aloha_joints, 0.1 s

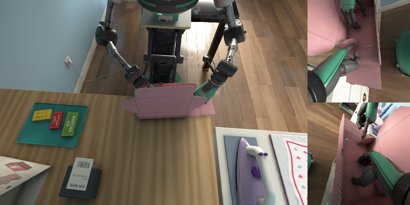R joints 32 21 -41 93 54 -69 -34, 465 -10 817, 1 0 -100, 32 95 0, 56, tips 15 13 124, 21 83 125, 4 84 125, -13 86 121, -28 88 109. L joints 16 32 -14 107 48 -88 -28, 429 216 836, -16 19 -97, -59 77 25, 0, tips 32 -83 88, 31 -142 98, 5 -40 64, -10 -38 59, -21 -38 54. Torso joints 292. Base. Camera 861 28 1551, -47 -6 -88, -10 99 -2
[0.271, 0.566, -0.246, 1.873, 0.831, -1.543, -0.497, 0.00, 0.032, -0.083, 0.088, 0.031, -0.142, 0.098, 0.005, -0.040, 0.064, -0.010, -0.038, 0.059, -0.021, -0.038, 0.054, 0.560, 0.372, -0.711, 1.616, 0.934, -1.196, -0.591, 0.58, 0.015, 0.013, 0.124, 0.021, 0.083, 0.125, 0.004, 0.084, 0.125, -0.013, 0.086, 0.121, -0.028, 0.088, 0.109, 0.292, 0.000, 0.000, 0.000]

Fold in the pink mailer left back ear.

[0.288, 0.495, -0.298, 1.890, 0.705, -1.549, -0.329, 0.00, 0.032, -0.083, 0.088, 0.026, -0.147, 0.091, 0.006, -0.040, 0.064, -0.010, -0.037, 0.059, -0.020, -0.038, 0.054, 0.556, 0.371, -0.714, 1.601, 0.934, -1.191, -0.600, 0.63, 0.015, 0.009, 0.124, 0.021, 0.085, 0.125, 0.004, 0.086, 0.126, -0.013, 0.086, 0.121, -0.028, 0.089, 0.109, 0.292, 0.000, 0.000, 0.000]
